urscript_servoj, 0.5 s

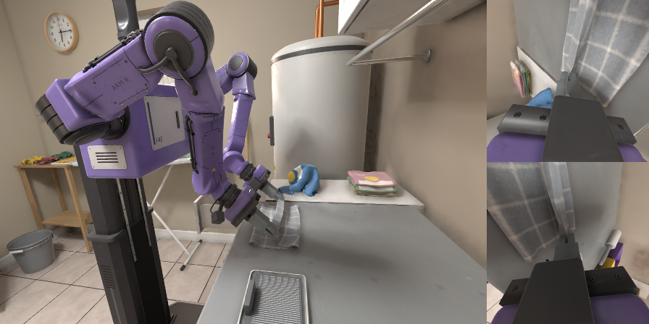R joints 116 9 30 130 -129 -81 82, 450 -114 901, 76 -2 -65, 65 -1 76, 3. L joints 121 -3 27 128 -130 -72 88, 457 97 901, 76 -1 -65, -65 1 -76, 3. Torso joints 806. Base. Camera 508 -629 1222, -22 94 -25, 98 21 -6
servoj([2.0194, 0.1620, 0.5315, 2.2720, -2.2580, -1.4197, 1.4283]) # right
rq_move(248) # right
servoj([2.1195, -0.0503, 0.4725, 2.2349, -2.2728, -1.2630, 1.5332]) # left
rq_move(248) # left
set_torso([0.806])
set_base([0.000, 0.000, 0.0000])

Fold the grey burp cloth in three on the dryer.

servoj([1.8818, 0.0993, 0.5114, 2.2602, -2.2578, -1.7179, 1.6432]) # right
rq_move(245) # right
servoj([1.9899, -0.1184, 0.4454, 2.2460, -2.2399, -1.5815, 1.7574]) # left
rq_move(241) # left
set_base([0.000, 0.000, 0.0002])
